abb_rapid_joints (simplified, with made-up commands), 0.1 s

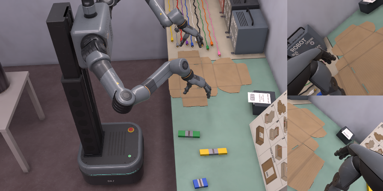R joints 36 64 -51 117 39 -68 62, 576 -204 923, -7 0 -100, 100 1 -7, 96, tips 17 -13 122, 29 106 123, 6 107 125, -18 107 121. L joints 69 76 -89 119 46 -53 77, 580 209 934, -7 0 -100, -100 0 7, 96, tips 17 13 122, 29 -106 123, 6 -107 125, -18 -107 121. Torso joints 682. Base. Camera 404 -1509 2181, -6 72 -69, 100 1 -7
T_ROB_R: MoveAbsJ [36.3,64.2,-51.2,117.0,38.8,-68.0,61.6], v10, fine, tool0;
T_ROB_R: g_MoveTo 96.0;
T_ROB_R: Set_thumb [16.9,-12.7,121.9];
T_ROB_R: Set_index [29.1,106.0,123.5];
T_ROB_R: Set_middle [5.6,107.0,124.6];
T_ROB_R: Set_ring [-18.0,106.8,121.1];
T_ROB_L: MoveAbsJ [69.1,76.2,-88.9,118.6,46.0,-52.7,77.1], v10, fine, tool0;
T_ROB_L: g_MoveTo 96.0;
T_ROB_L: Set_thumb [16.9,12.7,121.9];
T_ROB_L: Set_index [29.1,-106.0,123.5];
T_ROB_L: Set_middle [5.6,-106.9,124.6];
T_ROB_L: Set_ring [-18.0,-107.0,121.0];
Set_torso [682.1];
Set_base [0.0,0.0,0.0];

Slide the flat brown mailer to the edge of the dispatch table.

T_ROB_R: MoveAbsJ [39.2,55.5,-55.2,109.3,35.1,-68.2,61.9], v400, fine, tool0;
T_ROB_R: Set_thumb [16.8,-12.7,121.9];
T_ROB_L: MoveAbsJ [65.6,75.2,-89.9,111.1,45.5,-46.3,73.2], v400, fine, tool0;
Set_base [-0.1,0.0,0.0];
